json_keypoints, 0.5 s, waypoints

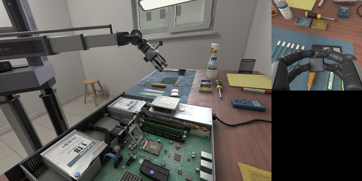R 261 916 886, 35 58 -74, 86 -51 1, 0, tips 19 -12 128, 18 4 126, -18 22 130, -18 -22 131. Camera 894 562 1048, -90 23 -37, 28 96 -9
{"arm": {"points": [219.1, 846.8, 975.1, 252.0, 921.0, 886.1, 269.2, 910.8, 886.2], "thumb": [18.7, -11.7, 127.6], "index": [18.4, 4.0, 126.2], "middle": [-18.4, 21.7, 130.5], "ring": [-18.4, -21.7, 130.5]}}

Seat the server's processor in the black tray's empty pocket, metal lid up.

{"arm": {"points": [219.0, 846.1, 897.4, 251.3, 920.3, 808.3, 268.5, 910.1, 808.3], "thumb": [18.7, -11.6, 126.8], "index": [18.4, 4.1, 126.4], "middle": [-18.4, 10.9, 125.9], "ring": [-18.4, -10.9, 125.9]}}
